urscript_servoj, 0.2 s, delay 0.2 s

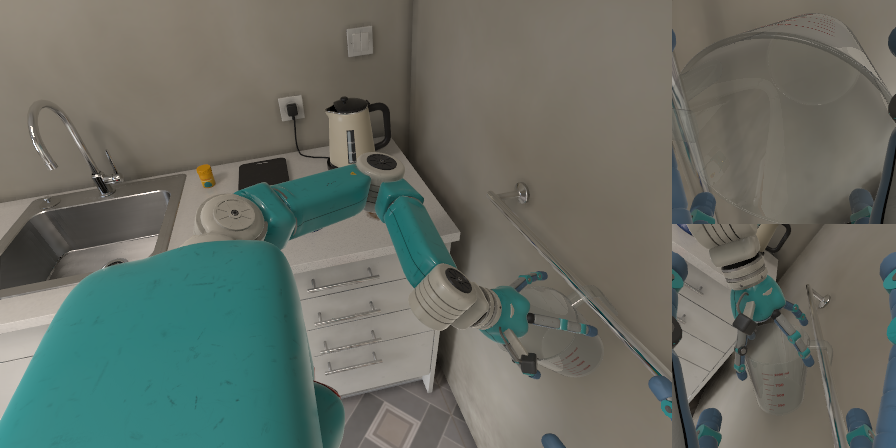R joints 30 15 -3 116 92 -76 62, 409 -57 1161, 4 100 -7, 99 -5 -11, 126, tips 0 -73 123, 72 0 123, 0 72 123, -72 0 123. L joints 67 48 -73 129 -159 93 -42, 490 151 1032, 82 1 -58, -40 -71 -58, 126, tips 0 76 121, 77 0 120, 0 -78 120, -75 0 121. Torso joints 498. Camera 149 -162 1558, 9 78 -62, 98 -19 -10
servoj([0.5267, 0.2586, -0.0462, 2.0215, 1.6069, -1.3318, 1.0740]) # right
rq_move(0) # right
set_thumb([0.000, -0.073, 0.123]) # right
set_index([0.072, 0.000, 0.123]) # right
set_middle([0.000, 0.072, 0.123]) # right
set_ring([-0.072, 0.000, 0.123]) # right
servoj([1.1777, 0.8358, -1.2706, 2.2533, -2.7671, 1.6207, -0.7312]) # left
rq_move(0) # left
set_thumb([0.000, 0.076, 0.121]) # left
set_index([0.077, 0.000, 0.120]) # left
set_middle([0.000, -0.078, 0.120]) # left
set_ring([-0.075, 0.000, 0.121]) # left
set_torso([0.498])

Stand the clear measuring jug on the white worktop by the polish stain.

rq_move(23) # left
set_thumb([0.000, 0.068, 0.123]) # left
set_index([0.059, 0.000, 0.123]) # left
set_middle([0.000, -0.058, 0.123]) # left
set_ring([-0.057, 0.000, 0.123]) # left
